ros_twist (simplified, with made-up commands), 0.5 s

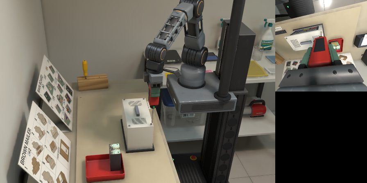R 340 329 1147, 0 1 -100, 0 100 1, 42. Base. Camera 595 1575 1920, -12 -84 -52, -99 13 2

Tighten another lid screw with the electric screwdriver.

twist: {linear: {x: 0.008, y: -0.002, z: -0.014}, angular: {x: 0.00, y: 0.00, z: 0.00}}
gripper: {position: 0.032}
cmd_vel: {linear: {x: 0.000, y: 0.000}, angular: {z: 0.000}}
